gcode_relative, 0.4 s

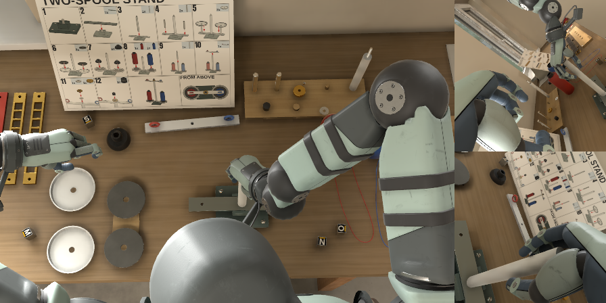R 372 0 936, 0 -1 -100, 85 53 0, 27, tips 13 19 104, 21 59 105, 5 59 105, -8 35 50. L 383 278 1074, 9 -41 -91, -19 89 -42, 28, tips 13 -11 90, 13 -67 91, 5 -36 62, -8 -34 55. Base. Camera 77 30 1935, 35 0 -94, -3 -100 -1

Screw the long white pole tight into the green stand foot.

T1 G91 G1 X1.0 Y0.2 Z0.5 A0.1 B-0.1 C32.6 S27.8
T1 M100 (thumb) -0.3 1.3 0.1
T1 M100 (index) -1.0 -0.9 0.1
T1 M100 (ring) 0.0 -0.4 1.9
T2 G91 G1 X0.0 Y0.0 Z0.0 A0.0 B0.0 C0.0 S27.5
